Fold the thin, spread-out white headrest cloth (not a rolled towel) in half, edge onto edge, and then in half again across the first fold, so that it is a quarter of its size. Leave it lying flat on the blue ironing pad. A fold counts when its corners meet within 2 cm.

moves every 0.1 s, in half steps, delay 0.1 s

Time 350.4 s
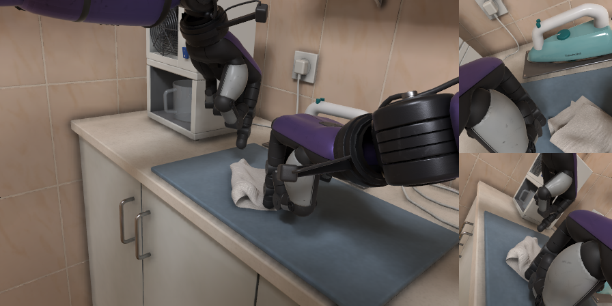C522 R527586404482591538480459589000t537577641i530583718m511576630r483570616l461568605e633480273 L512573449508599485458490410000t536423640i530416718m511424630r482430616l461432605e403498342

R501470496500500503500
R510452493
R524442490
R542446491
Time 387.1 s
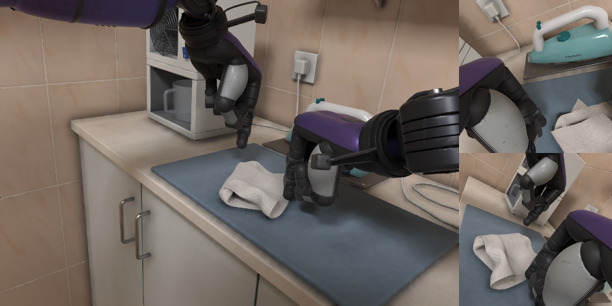C522 R538586414481591537481459589000t537577641i530584718m511576630r483570616l461568605e634483272 L512573449509599487458492410000t536423640i531418717m511424630r482430616l461432605e399499344

hold
Ri500496498
Ri500494498
Ri501492497
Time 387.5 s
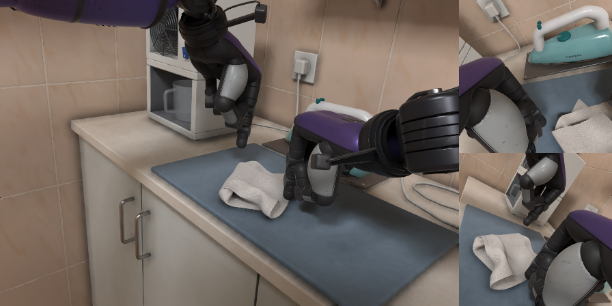C522 R538586414481591538481459589000t537577641i530583717m511576630r483570616l461568605e634483272 L512573449509599487458492410000t536423640i531418717m511424630r482430616l461432605e399499344

R500492497i501491497
R506472497i501494497
R509454506i500499499
R503454540i499503501
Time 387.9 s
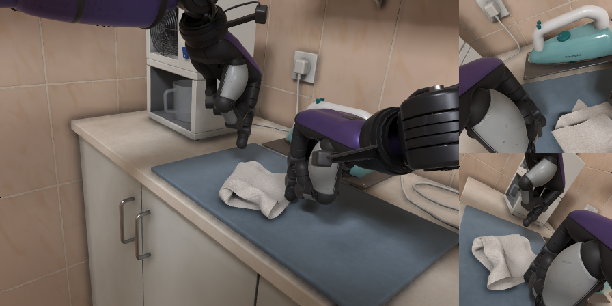C522 R538584414481591538481459589000t537577641i532575714m511576630r483570616l461568605e634482271 L512573450509599487458492410000t536423640i531418717m511424630r482430616l461432605e399499344

R493470576i499505502
R480486598i499503502 L494500494
R473494594i499503501
R473510571i499503501
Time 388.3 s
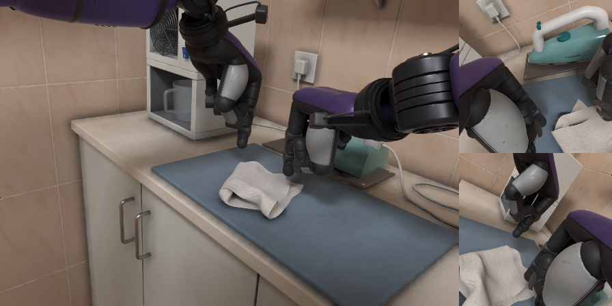C522 R537578428481591536480461590000t537577641i531579716m511576630r483570616l461568605e626473281 L512574449509599487458492410000t536423640i531418717m511424630r482430616l461432605e399499344

R477526544i499504502
R486536520i500501501
R496532504i500501500
R500514497
